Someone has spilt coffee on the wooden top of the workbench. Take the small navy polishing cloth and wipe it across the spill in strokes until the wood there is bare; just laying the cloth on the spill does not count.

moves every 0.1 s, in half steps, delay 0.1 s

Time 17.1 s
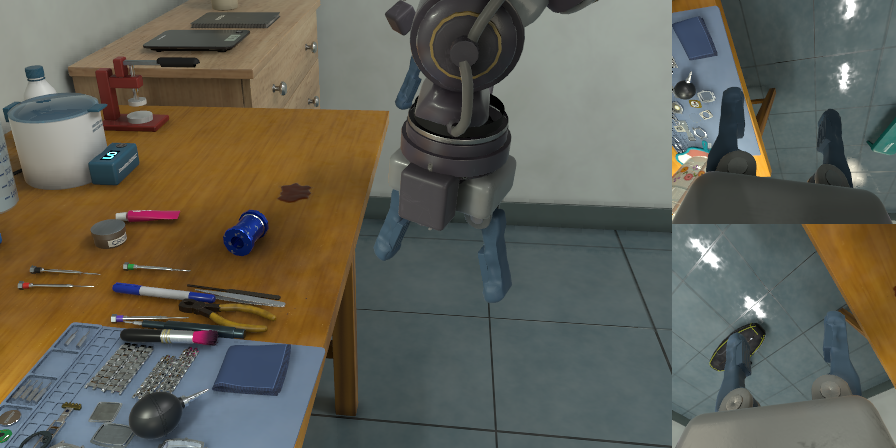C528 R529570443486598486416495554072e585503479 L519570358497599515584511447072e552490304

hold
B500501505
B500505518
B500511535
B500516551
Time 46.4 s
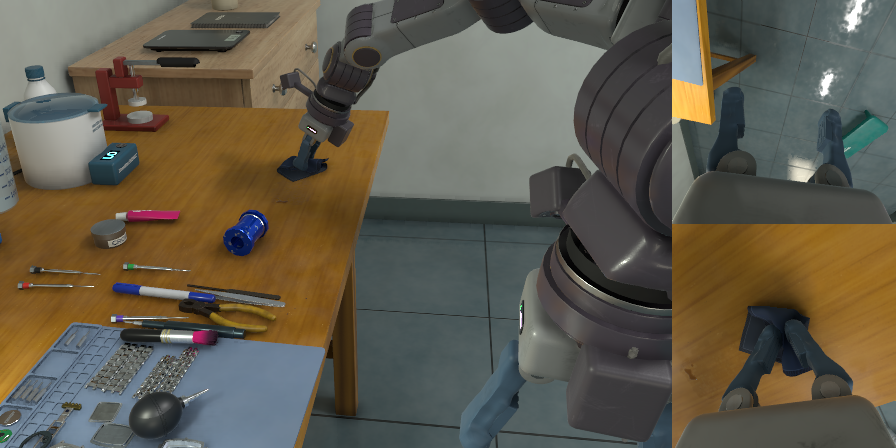C528 R483612510458589519540499592003e551538467 L529570313492599513597511479072e578490274

R484506427
R491506420
R495508420
R495508418
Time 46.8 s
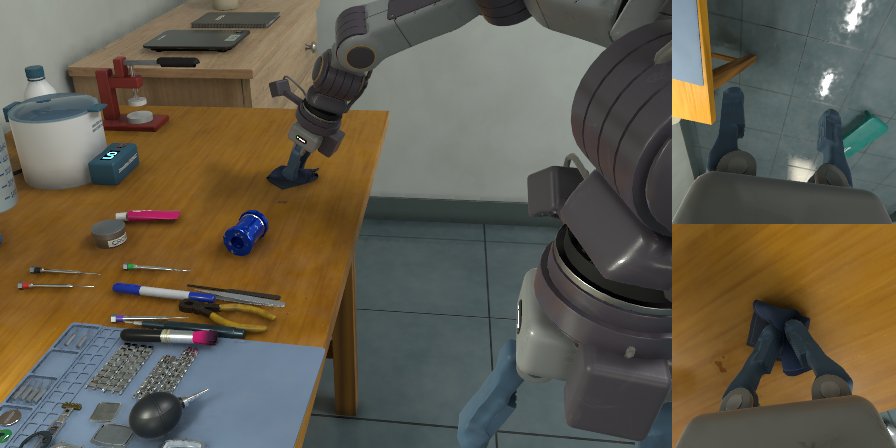C528 R480612501458589519540499592003e552536468 L528570313492599513597511479072e578490274

R497508420
R497508420
R504508424
R514508429
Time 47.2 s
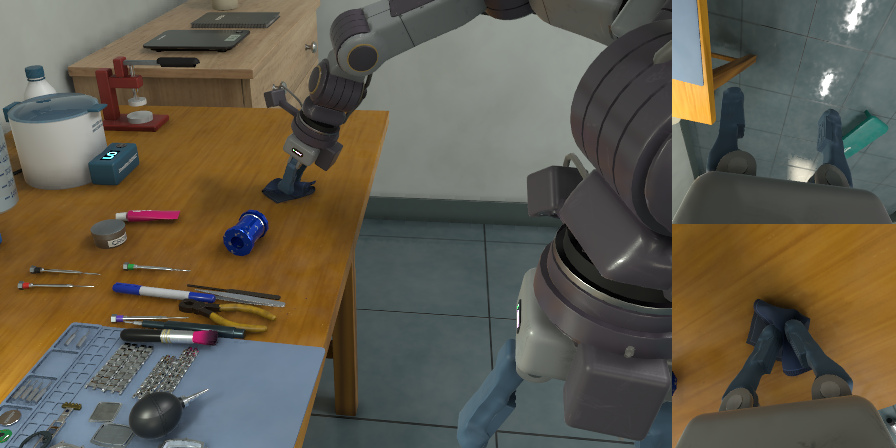C528 R479612487458588520540499592003e554535469 L528570313492599513597511479072e578490274

R525508452
R533508486
R533508520
R527508545
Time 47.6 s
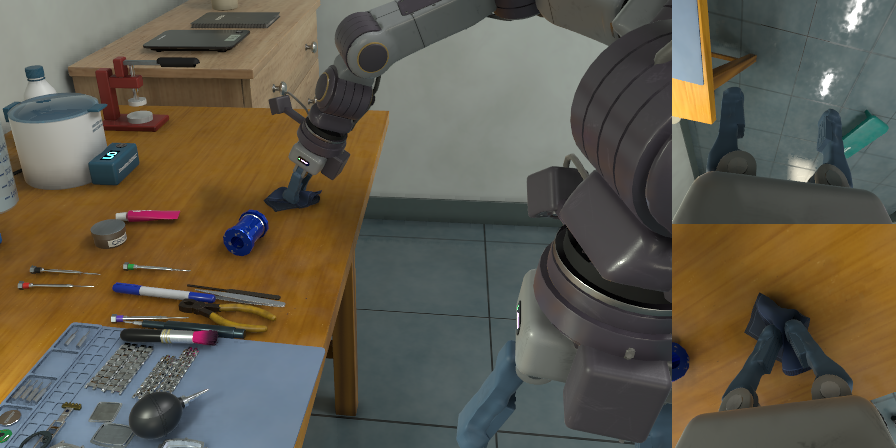C528 R482612481457588519540499592003e557535470 L528570313492599513597511479072e579490274

R517508559498500498500
R512508567
R510508570500500498500
R510506570
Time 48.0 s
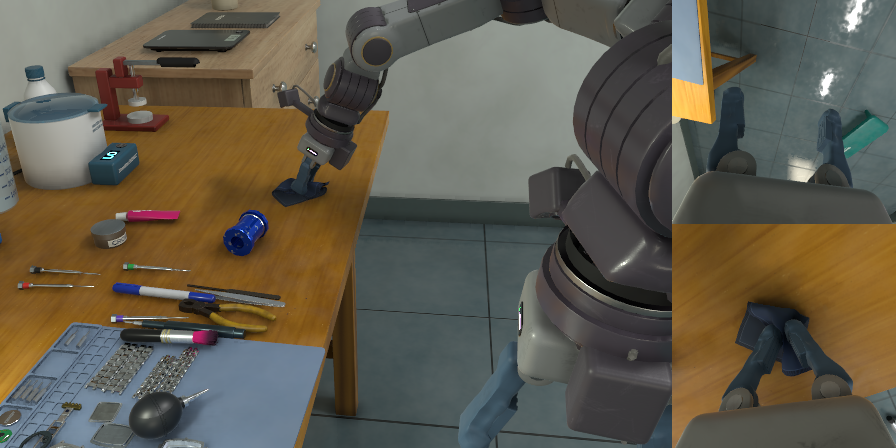C528 R484612490458589518539501592003e560537472 L528570313492599513597511479072e579490274

R506506566
R497506560
R488506539
R480506507
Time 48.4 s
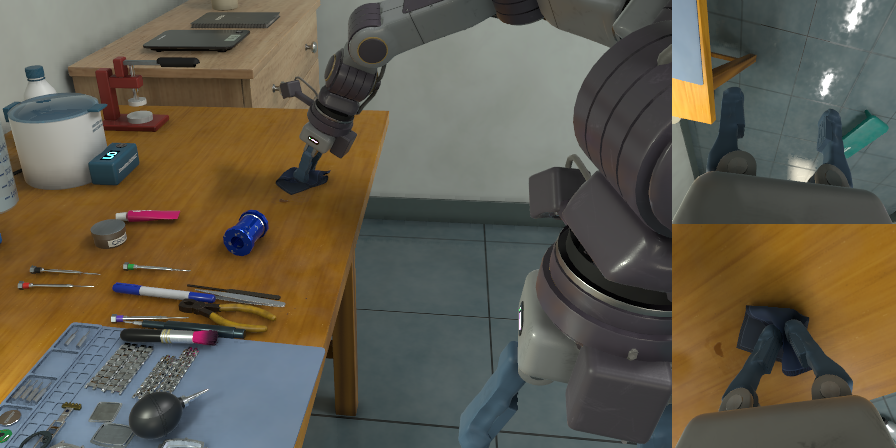C528 R484613500458589518539500592003e558537471 L528570313492599513597511479072e578490274

R479506475
R481506451
R486506437
R494506430
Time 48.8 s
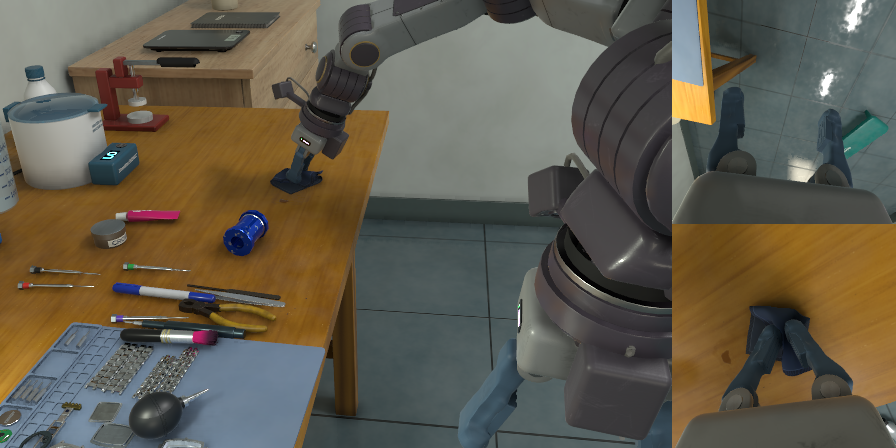C528 R481612497458589519540499592003e554536469 L528570313492599513597511479072e578490274

R498506430
R498506428
R500506432
R504508438
